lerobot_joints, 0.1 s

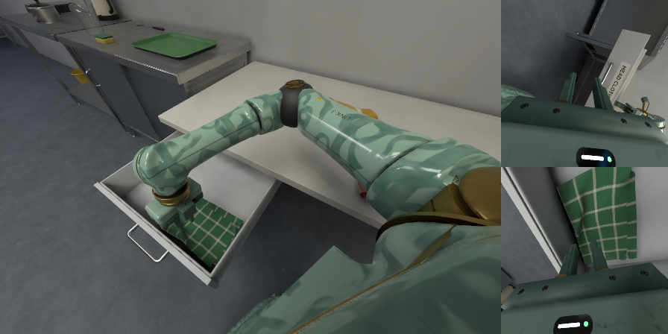R joints 101 18 -97 107 111 -90 -84, 452 0 760, -5 13 -99, 33 -93 -14, 24. L joints 34 98 -79 123 -113 -25 89, 379 339 703, 62 -57 -54, 40 -37 84, 32. Torso joints 168. Base. Head -35 50. Camera 211 -44 1194, 53 -37 -77, -57 -82 0
{"right_j1.pos": 100.6, "right_j2.pos": 18.3, "right_j3.pos": -97.0, "right_j4.pos": 106.6, "right_j5.pos": 110.9, "right_j6.pos": -90.4, "right_j7.pos": -84.1, "right_grip.pos": 22, "left_j1.pos": 33.6, "left_j2.pos": 97.7, "left_j3.pos": -79.0, "left_j4.pos": 123.2, "left_j5.pos": -112.7, "left_j6.pos": -24.6, "left_j7.pos": 88.8, "left_grip.pos": 29, "t1.pos": 168.3, "forward.pos": 0.0, "left.pos": 0.0, "turn_left.pos": 0.0, "pan.pos": -34.9, "tilt.pos": 50.0}

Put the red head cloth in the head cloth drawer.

{"right_j1.pos": 107.3, "right_j2.pos": 19.5, "right_j3.pos": -97.0, "right_j4.pos": 108.8, "right_j5.pos": 118.0, "right_j6.pos": -93.9, "right_j7.pos": -78.1, "right_grip.pos": 22, "left_j1.pos": 33.6, "left_j2.pos": 97.7, "left_j3.pos": -79.0, "left_j4.pos": 123.2, "left_j5.pos": -112.7, "left_j6.pos": -24.6, "left_j7.pos": 88.8, "left_grip.pos": 29, "t1.pos": 168.3, "forward.pos": 0.0, "left.pos": 0.0, "turn_left.pos": 0.0, "pan.pos": -34.8, "tilt.pos": 50.0}
